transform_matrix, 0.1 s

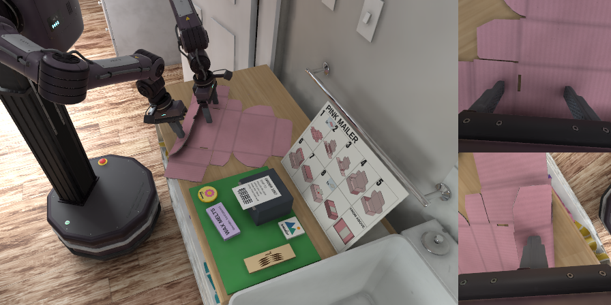R 484 -82 38, 35 0 -94, -94 1 -35, 0. L 554 80 16, 18 0 -98, 0 -100 0, 96. Base. Camera 810 -889 885, -13 66 -74, 98 20 0
right matrix: -0.005 -0.936 0.352 0.484 -1.000 0.007 0.002 -0.082 -0.004 -0.352 -0.936 0.038; gripper: 0.000
left matrix: 0.983 0.004 0.183 0.554 0.004 -1.000 0.000 0.080 0.183 0.000 -0.983 0.016; gripper: 0.096
base: 0.000 0.000 0.000

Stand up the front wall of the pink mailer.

right matrix: -0.008 -0.939 0.344 0.472 -1.000 0.008 -0.001 -0.083 -0.002 -0.344 -0.939 0.046
left matrix: 0.985 -0.009 0.173 0.551 -0.010 -1.000 0.004 0.082 0.173 -0.005 -0.985 0.000
